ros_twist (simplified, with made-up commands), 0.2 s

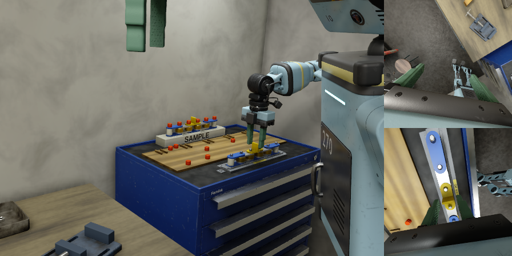R 225 -454 1033, -1 -2 -100, -74 67 0, 41. L 440 362 1399, 0 0 -100, 0 -100 0, 110. Base. Camera 331 850 1418, 9 -96 -26, -99 -11 6

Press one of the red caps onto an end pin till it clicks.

right_twist: {linear: {x: 0.070, y: -0.006, z: 0.111}, angular: {x: 0.02, y: 0.00, z: 0.00}}
right_gripper: {position: 0.032}
left_twist: {linear: {x: 0.000, y: 0.000, z: 0.000}, angular: {x: 0.00, y: 0.00, z: 0.00}}
left_gripper: {position: 0.110}
cmd_vel: {linear: {x: 0.000, y: 0.000}, angular: {z: 0.00}}
